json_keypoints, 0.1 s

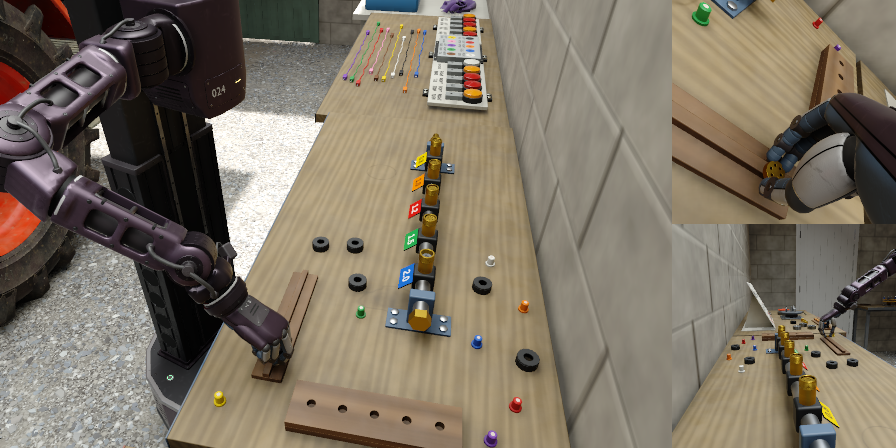R 455 -367 868, 0 0 -100, 98 18 0, 12, tips 13 26 105, 20 51 105, 6 51 106, -8 34 52, -18 33 47. Base. Camera 784 -764 1495, -38 71 -60, 88 48 0
{"arm": {"points": [455.6, -366.8, 988.1, 439.6, -370.1, 868.1, 471.3, -364.2, 868.1], "thumb": [12.9, 26.1, 104.8], "index": [19.7, 51.0, 105.3], "middle": [5.5, 51.0, 105.6], "ring": [-8.1, 33.8, 52.2], "little": [-18.0, 33.0, 46.8]}, "base": [0.0, 0.0, 0.000]}

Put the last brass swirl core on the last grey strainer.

{"arm": {"points": [457.8, -364.8, 991.7, 447.7, -366.9, 871.7, 467.3, -363.3, 871.6], "thumb": [12.9, 31.2, 103.4], "index": [19.3, 49.0, 104.7], "middle": [5.2, 47.8, 104.2], "ring": [-8.1, 34.6, 51.3], "little": [-17.9, 34.0, 46.5]}}
